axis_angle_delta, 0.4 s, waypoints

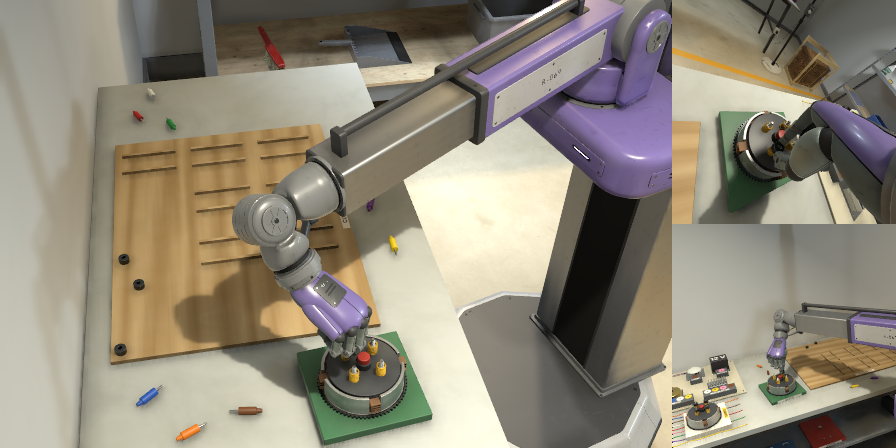R 662 249 949, 0 -1 -100, -58 81 -1, 0, tips 13 37 121, 16 63 122, 7 34 83, -9 31 75, -17 31 66. Base. Camera 997 916 1847, -32 -67 -67, -90 43 0

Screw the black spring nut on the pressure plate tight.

position: -0.1 0.0 0.0; rotation: 0.00 -0.01 -1.00 56.2; thumb: 0.6 2.3 -1.0; index: 0.3 -2.1 -0.6; middle: 0.0 -0.1 -0.5; ring: 0.0 -0.2 -0.6; little: 0.1 -0.1 -0.6
base: 0.0 0.0 0.0
